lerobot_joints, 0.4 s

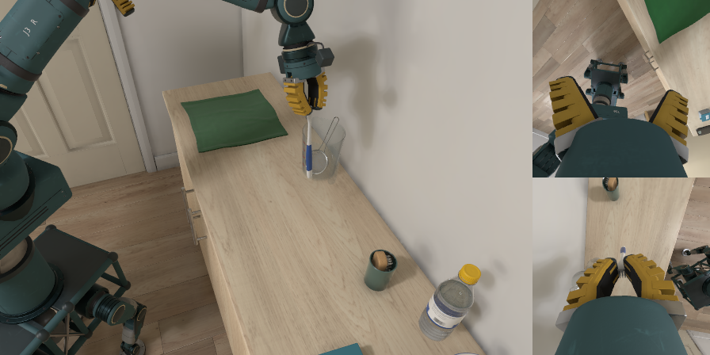R joints 6 39 -63 72 4 59 65, 437 -670 352, -17 -33 -93, -89 46 0, 9. L joints -41 40 -8 78 -12 73 39, 529 -92 420, 0 0 -100, 0 -100 0, 87. Torso joints 116. Camera -207 -864 790, 66 30 -69, 42 -91 1
{"right_j1.pos": 5.5, "right_j2.pos": 39.5, "right_j3.pos": -62.9, "right_j4.pos": 71.9, "right_j5.pos": 4.2, "right_j6.pos": 59.3, "right_j7.pos": 65.1, "right_grip.pos": 11, "left_j1.pos": -40.6, "left_j2.pos": 40.4, "left_j3.pos": -8.0, "left_j4.pos": 78.3, "left_j5.pos": -11.9, "left_j6.pos": 73.3, "left_j7.pos": 38.6, "left_grip.pos": 100, "t1.pos": 115.5}

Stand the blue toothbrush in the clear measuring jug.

{"right_j1.pos": 1.5, "right_j2.pos": 40.5, "right_j3.pos": -59.7, "right_j4.pos": 70.0, "right_j5.pos": -1.0, "right_j6.pos": 52.8, "right_j7.pos": 55.2, "right_grip.pos": 9, "left_j1.pos": -40.6, "left_j2.pos": 40.4, "left_j3.pos": -8.0, "left_j4.pos": 78.3, "left_j5.pos": -11.9, "left_j6.pos": 73.3, "left_j7.pos": 38.6, "left_grip.pos": 100, "t1.pos": 115.5}
